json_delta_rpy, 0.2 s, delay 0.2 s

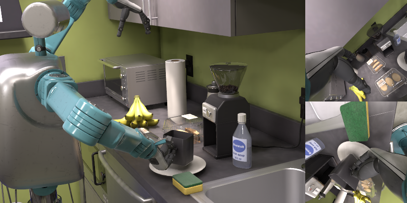R 407 -269 90, 79 62 6, 4 4 -100, 1, tips 15 37 124, 21 53 125, 4 53 125. L 409 29 466, 0 0 -100, -100 0 0, 96, tips 15 12 123, 21 -106 124, 4 -106 125. Camera -180 -1536 632, 37 89 -26, 92 -40 -5

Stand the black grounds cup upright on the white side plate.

{"right": {"position": {"x": -0.3, "y": 0.0, "z": -9.3}, "rotation": {"roll": -1.4, "pitch": -1.1, "yaw": 0.1}, "grip": 0.00}}
